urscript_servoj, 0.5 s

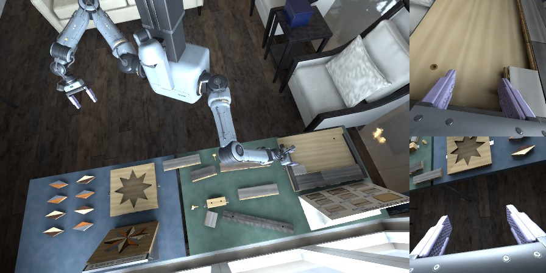R joints 48 134 -50 131 -40 44 -89, 294 -436 342, 35 45 -82, 56 -80 -20, 94. L joints 85 26 136 99 -6 -9 97, 92 776 37, -40 68 -61, 87 50 0, 73. Torso joints 432. Base. Camera 670 445 1331, -37 -17 -91, -35 94 -4
servoj([0.8458, 2.3456, -0.8641, 2.2932, -0.6929, 0.7745, -1.5609]) # right
rq_move(0) # right
servoj([1.4869, 0.4576, 2.3752, 1.7282, -0.1052, -0.1510, 1.6857]) # left
rq_move(57) # left
set_torso([0.432])
set_base([0.000, 0.000, 0.0000])

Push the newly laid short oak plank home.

servoj([0.8459, 2.3445, -0.8639, 2.2937, -0.6925, 0.7738, -1.5599]) # right
servoj([1.4599, 0.4325, 2.3487, 1.7172, -0.0672, -0.1371, 1.7137]) # left
set_base([0.000, 0.000, -0.0001])
